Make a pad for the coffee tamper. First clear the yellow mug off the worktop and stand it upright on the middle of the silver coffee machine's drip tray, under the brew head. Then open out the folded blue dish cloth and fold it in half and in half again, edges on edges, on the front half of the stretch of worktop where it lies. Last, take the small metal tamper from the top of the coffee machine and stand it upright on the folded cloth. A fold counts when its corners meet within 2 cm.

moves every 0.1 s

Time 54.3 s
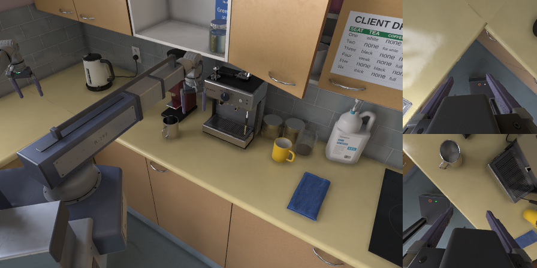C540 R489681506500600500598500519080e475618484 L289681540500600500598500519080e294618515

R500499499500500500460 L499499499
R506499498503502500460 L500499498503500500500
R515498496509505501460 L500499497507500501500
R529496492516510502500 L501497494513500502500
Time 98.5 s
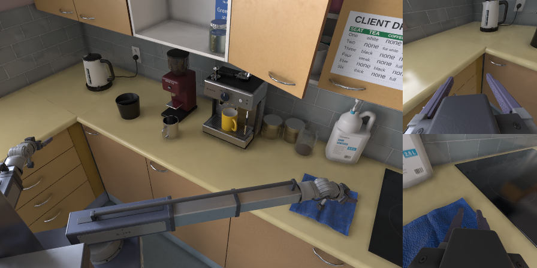C540 R656739428576560526533500406030e582701404 L294730515483546587598500519080e309701436

R477499450500488501500
R477499449500487500500
R477499450499488500500
R477499449499487500500
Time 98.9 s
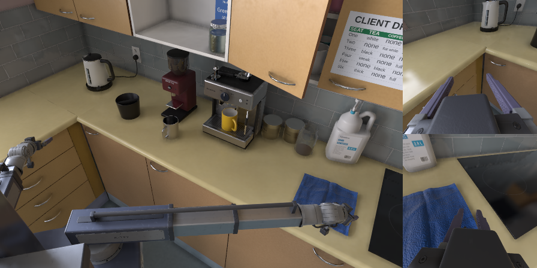C540 R646739406570560540550500413030e577701380 L294730515483546587598500519080e309701436

R477500452499488501500
R481499459500490501500
R485499470500492501500
R492499484
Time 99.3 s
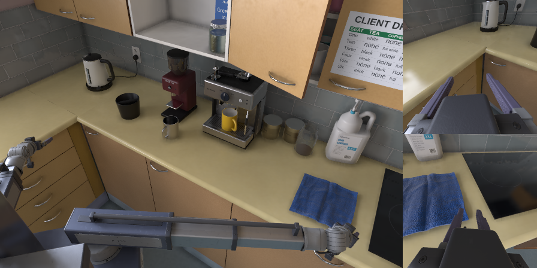C540 R640739391563560548560500420030e574701361 L294730514483546587598500519080e309701436

hold
R499498500
hold
hold
R500500504499496501500
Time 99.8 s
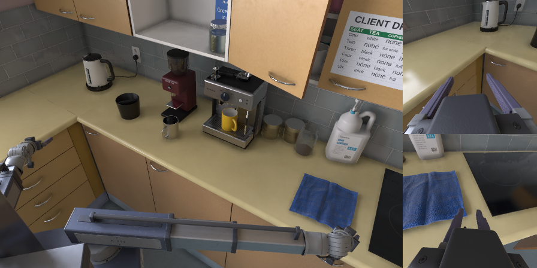C540 R638739388562561550562500422030e574701359 L294730515483546587598500519080e309701436

R501503508497492501500
R502506513496487503500
R502508516495484504500
R503510516495483505500
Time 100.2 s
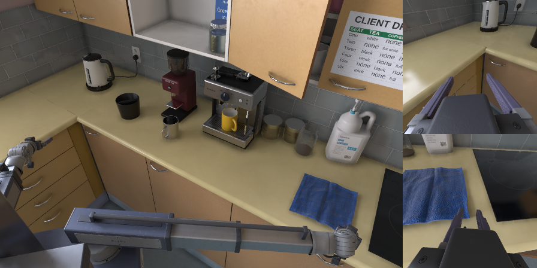C540 R639742392552565556574499432030e581701359 L294730515483546587598500519080e309701436

R503511515494485505500
R502512512493489505500
R501510508493494505470
R499506504
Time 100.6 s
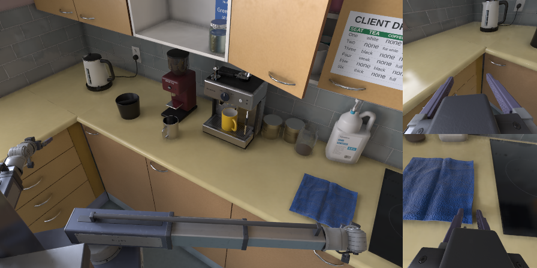C540 R641746396539572557583499444030e591701363 L294730515483546587598500519080e309701436

R497501503
R494499503
R493498504
R493498504
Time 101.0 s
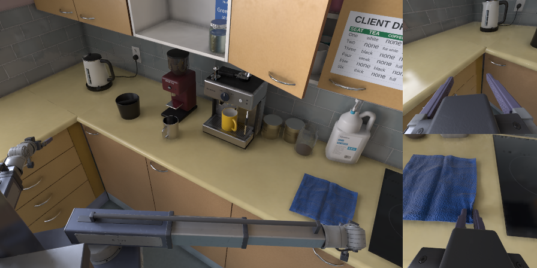C540 R639748398537574556583500445015e590701364 L294730515483546587598500519080e309701436

R494498504
hold
hold
hold
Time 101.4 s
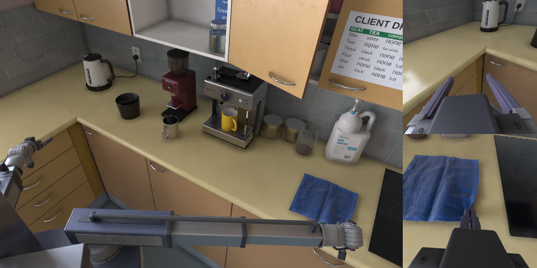C540 R638748399537574556583500445002e589701365 L294730515483546587598500519080e309701436

R498493501503499498500
R496487502506499496500
R492478503511500493500
R488471505514500491500
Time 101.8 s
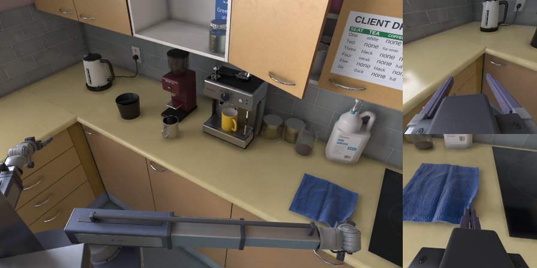C540 R636743399541566563584500445002e586701362 L294730515483546587598500519080e309701436

R481466509516500490500
R475466512515499490500
R469470515513499491500
R467475517510499493500
